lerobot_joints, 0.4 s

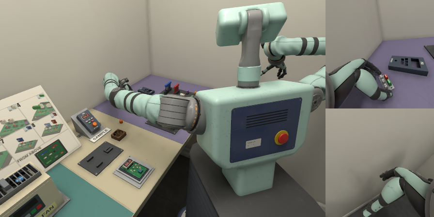R joints 7 113 39 144 155 -146 -130, 363 -352 205, 46 3 -89, -20 -97 -13, 81, tips 13 -10 103, 18 89 104, 3 90 105. L joints 77 55 -52 37 136 -64 3, 727 335 14, -6 -54 -84, -99 11 0, 31, tips 13 -9 104, 13 -69 105, 5 -37 62. Torso joints 138. Base. Camera -335 379 564, 82 -19 -54, -24 -97 -2
{"right_j1.pos": 7.2, "right_j2.pos": 113.2, "right_j3.pos": 38.7, "right_j4.pos": 144.1, "right_j5.pos": 154.9, "right_j6.pos": -146.1, "right_j7.pos": -129.7, "right_grip.pos": 100, "right_thumb_x.pos": 12.6, "right_thumb_y.pos": -10.3, "right_thumb_z.pos": 103.3, "right_index_x.pos": 17.8, "right_index_y.pos": 89.0, "right_index_z.pos": 104.3, "right_middle_x.pos": 3.4, "right_middle_y.pos": 89.6, "right_middle_z.pos": 105.3, "left_j1.pos": 76.9, "left_j2.pos": 54.6, "left_j3.pos": -51.8, "left_j4.pos": 36.8, "left_j5.pos": 135.7, "left_j6.pos": -63.7, "left_j7.pos": 3.5, "left_grip.pos": 39, "left_thumb_x.pos": 13.1, "left_thumb_y.pos": -8.9, "left_thumb_z.pos": 104.2, "left_index_x.pos": 13.1, "left_index_y.pos": -69.3, "left_index_z.pos": 105.4, "left_middle_x.pos": 5.2, "left_middle_y.pos": -36.6, "left_middle_z.pos": 62.5, "t1.pos": 138.5, "forward.pos": 0.0, "left.pos": 0.0, "turn_left.pos": 0.0}

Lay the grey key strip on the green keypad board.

{"right_j1.pos": 7.2, "right_j2.pos": 113.1, "right_j3.pos": 38.7, "right_j4.pos": 144.1, "right_j5.pos": 154.9, "right_j6.pos": -146.1, "right_j7.pos": -129.7, "right_grip.pos": 100, "right_thumb_x.pos": 12.6, "right_thumb_y.pos": -10.3, "right_thumb_z.pos": 103.3, "right_index_x.pos": 17.8, "right_index_y.pos": 89.0, "right_index_z.pos": 104.3, "right_middle_x.pos": 3.4, "right_middle_y.pos": 89.6, "right_middle_z.pos": 105.3, "left_j1.pos": 77.0, "left_j2.pos": 54.2, "left_j3.pos": -51.7, "left_j4.pos": 36.0, "left_j5.pos": 135.9, "left_j6.pos": -64.0, "left_j7.pos": 3.1, "left_grip.pos": 29, "left_thumb_x.pos": 13.1, "left_thumb_y.pos": -14.9, "left_thumb_z.pos": 104.2, "left_index_x.pos": 13.1, "left_index_y.pos": -64.3, "left_index_z.pos": 105.4, "left_middle_x.pos": 5.2, "left_middle_y.pos": -36.8, "left_middle_z.pos": 62.8, "t1.pos": 138.4, "forward.pos": 0.0, "left.pos": 0.0, "turn_left.pos": 0.0}
